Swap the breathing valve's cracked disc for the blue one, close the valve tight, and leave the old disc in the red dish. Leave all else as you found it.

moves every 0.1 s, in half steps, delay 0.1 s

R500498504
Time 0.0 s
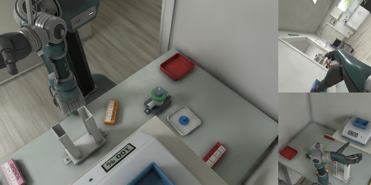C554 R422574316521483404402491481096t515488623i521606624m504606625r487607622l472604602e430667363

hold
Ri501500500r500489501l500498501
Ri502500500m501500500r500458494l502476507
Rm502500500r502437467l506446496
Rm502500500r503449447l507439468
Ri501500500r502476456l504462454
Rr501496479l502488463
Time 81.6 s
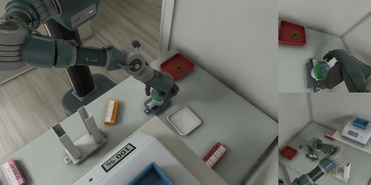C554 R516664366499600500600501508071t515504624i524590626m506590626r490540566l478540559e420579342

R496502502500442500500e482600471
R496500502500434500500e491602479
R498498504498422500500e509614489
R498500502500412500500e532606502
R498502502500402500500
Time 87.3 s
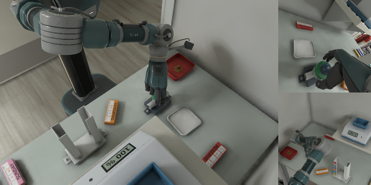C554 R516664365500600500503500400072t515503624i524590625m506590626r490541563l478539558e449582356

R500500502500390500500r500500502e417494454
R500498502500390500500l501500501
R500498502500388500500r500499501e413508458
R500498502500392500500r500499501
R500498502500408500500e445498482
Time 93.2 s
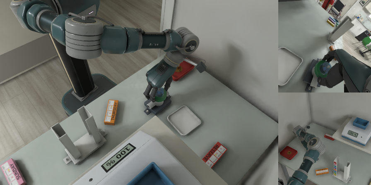C554 R515665365500600500417500444052t514514624i524580626m506580625r490543556l478542551e460592362

R500500502500502500500t506524495
hold
Rt506525495
Rt504517498i499491499m500492499
R502500502502498500500t501504500i500498500m500498500
Rt500499500i500501500m500501500
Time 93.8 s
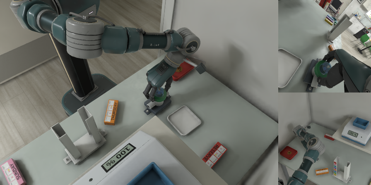C554 R515665365500600499416500445052t515514624i523581625m505580625r490543556l478542551e461592363

R500500502502498500500t500499500i500501500m500501500
R500500502500496500500t500498500i500502500m500502500
R500500504500494502500t500498500i500502500m500502500
R500498504500490502500t501493500i500506500m501507500r500499502l500499501
R500498504500474500500t501492500i500506500m501508500r500496503l501497503
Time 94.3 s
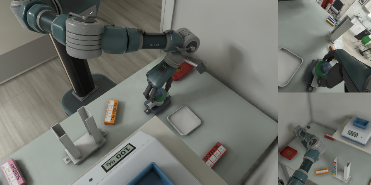C554 R516665365500600499418500442059t514510625i523584625m505584625r490543556l478542551e461592363

R500498504500450500500t501494500m501505500r500499505l500499504e486478493
R500498504500422500500t500498500r500499504l500499503
R500498502500400500500r500502505l501499506
R500498502500390500500r500499505e446466466
R502498502498390500500r500499504
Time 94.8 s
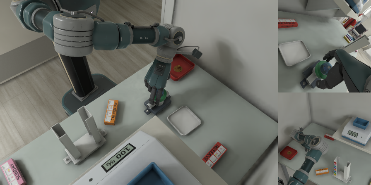C554 R516665365500600500467500405071t515504625i523589626m506590626r490541562l479539557e455586359

R502498502498390500500e431476459
R502500502498390500500r500500501
R500498502500388500500e413494452
R500500502500388500500
R500498500500390500500e413506460
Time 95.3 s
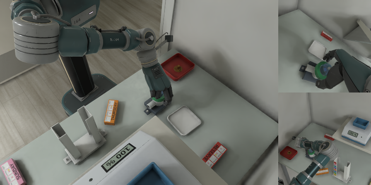C554 R516665365499600500562500421071t515504625i523589626m506590626r490540566l479539559e437581349

R500500500500396500500
R500498502500412498500e449494486
R500500502500428500500
R502498502500434500500
R502498500500438500500
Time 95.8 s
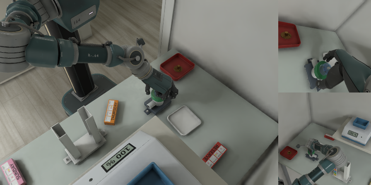C554 R515665366499600499599501490071t515504625i523589626m506590626r490540566l479539559e421580343

R500498500500440498500e478562474
R498500502500440500500e476592468
R496502500500440500500e486606473
R498500502500430500500e503608484
R498500502500418500500e521614493
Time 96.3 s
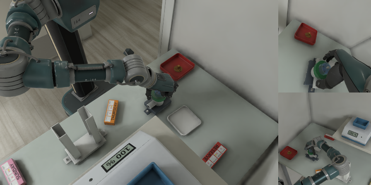C554 R516665365500600500591500542071t515504625i523589626m506590626r490540566l479539559e417596337

R496500502500406500500
R498500502500396500500
R500498504500394498500
R500498506500402498500
R498498504498426500500
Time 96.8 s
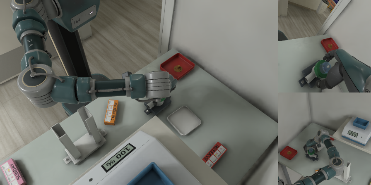C554 R515665365500600501528499596071t515504625i523589625m506590626r490540566l479539559e429614340

R500498504498462500500
R500498502498488500500
hold
hold
hold
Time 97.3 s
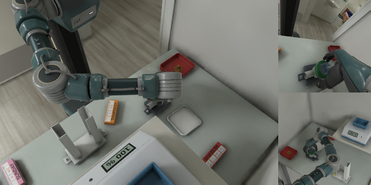C554 R515665365500600500503500600071t515504625i523589625m506590626r490540566l479539559e437615343

Rt500501500i500498500m500498500e504490500
R500498502498504500500t500507500i500493500m500492500
R500498502500520500500t500511500i500489500m500488500
R500498502500538500500t500511500i500489500m500489500
R498500500500566502500t500503500i500495500m500495500
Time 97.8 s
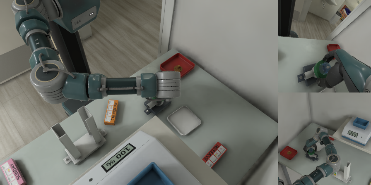C554 R515665365500600500512500599055t515511625i523581626m506581626r490540566l479539559e436614343

R500500500498590502500t501504500m500497499
R500500500500602500500t502519498i499491499m500491498r500500498l500501498e420480474
R500500500500602498500t503532493i499484497m500485495r500500497l500500497
R502500502500592498500t503535492i498482497m500483495l501500497
R502500502500582498500t503534491i498480496m500481495r500500497l501501497e468446496
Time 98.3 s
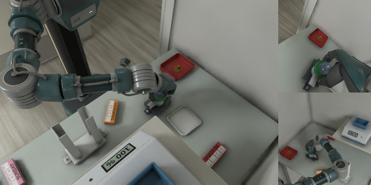C554 R515665365500600500579500561051t515514625i524580625m506579625r490540563l479539557e419610337

R502500502500576500500t502532493i498481497m500482496r500500497l501501497
R502500502500576500500t502530493i499483497m500485496
R502500502500576500500t501527495i499485498m500486497r500500497l500500498
R502500502500576498500t501523496i498488499m500489498l500500498
R502500502500582498500t501520497i498490499m500491498r500501497e529484508
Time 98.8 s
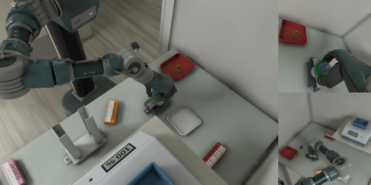C554 R515665365499600500600501499051t515512625i525578625m507578625r490540559l479540554e415598337

R502500502500590500500t501518497i498491499m500492498l500501498
R504500502500598500500t501517498i499492499m500493498
R504500502500604500500r499501499e578496526
R502500502500606500500t503521497i499492499m500492498l500501499
R502500502500606500500t504525496i499491498m500491498r499501499
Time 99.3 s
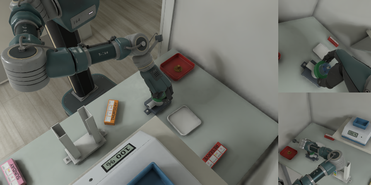C554 R515665365500600501567500426052t513510624i524577626m506577625r490542557l479541551e427596340

R502500502500606500500t505526496r500501499e589512543
R502500502500608502500
R502500504500608502500t506526496i499491499e578494552
R502500504502606502500t507526496i499490499m500490498r500501500e572476557
R502500504502606502500e564484555
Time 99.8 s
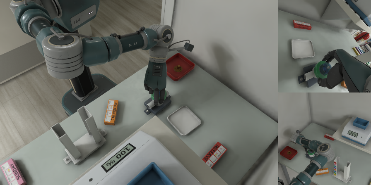C554 R515665365501600500480500402052t512511624i524578625m506578625r490542556l478542551e448597351

R502500504502604502500e556488552
R502500504502590500500t507524496e543488543
R502500504500568500500
R502500504502540500500t507522497
hold
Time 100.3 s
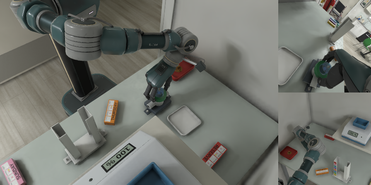C554 R515665365500600499418499442052t513512624i524579626m506579626r490543556l478542551e460593362

R502500502502504500500t507521497i499489498m500490497
hold
Rt505517498i499492499m500492498
Rt501506500i500497500m500497500
R502500502502498500500t500499500i500500501m500500501
Rt500499500i500501500m500501500
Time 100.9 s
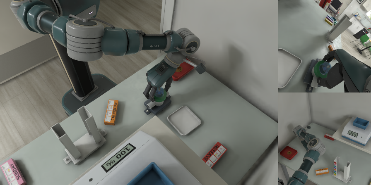C554 R515665365500600499416499445053t514512624i523579625m506579625r490543556l478542551e461594362

R502500502502496500500t501498500i500501500m501502500
R502500504502496500500t501498500i500502500m501502500
R500500506502492500500t501495500i500505500m501505500r500499501l500500501
R500500506500478500500t500493500i500508500m500510499r500498503l500499503
R500500504500460500500t500495500m500509499r500497504l501497504e488480495
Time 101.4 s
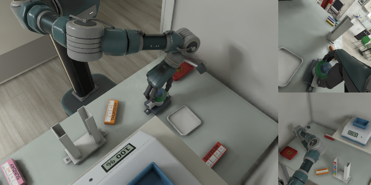C554 R516665365500600500419500442060t514508624i523583626m506583626r490543556l478542551e460593362

R500500502500430500500m500504499r500499506l500499504
R500498502500404500500t501500500r500499504l500499502
R500498502500392500500l500500502e450466468
R500498502498390500500r500500502
R502498502498390500500r500500502l501500502
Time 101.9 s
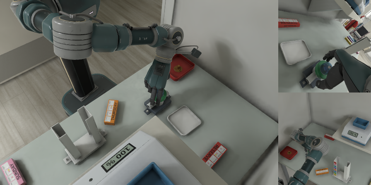C554 R516665365500600500471500404071t515504624i524589626m506591625r490540563l478539556e453586357

R502498502500390500500r500500502e423482454
R500498502500388500500r500500502l500500502
R500498502498388498500l500500502e413498456
R500500502500390500500
R500498500500392500500e420508466
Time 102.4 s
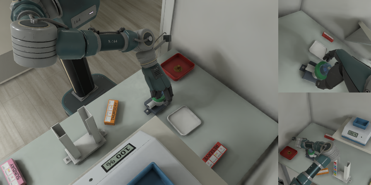C554 R516665365499600500565500424071t515504624i524589626m506591625r490540565l478539558e433582346

R500498500500406500500e443498482
R500498500500424498500e464490493
R500500502500434500500
R500498500500438500500
R500498502500438500500e481544481
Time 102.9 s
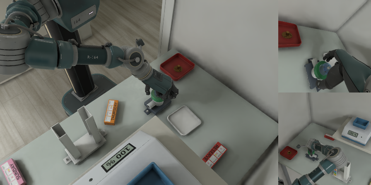C554 R515665366499600500600501492071t515504624i523589626m506591625r490540566l478539559e420581342

R500500502500438500500e480580472
R498500502500438500500e484600473
R498500502500430500500e495614480
R498500502500420500500
R496502502500410500500
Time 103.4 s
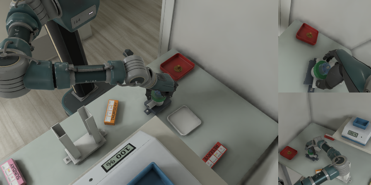C554 R516665366500600500589500546071t515504624i523589626m506591625r490540566l478539559e417600336

R498498504500398500500
R500498504500394500500
R500500504500400498500
R500500504500418498500
R498498504498454500500
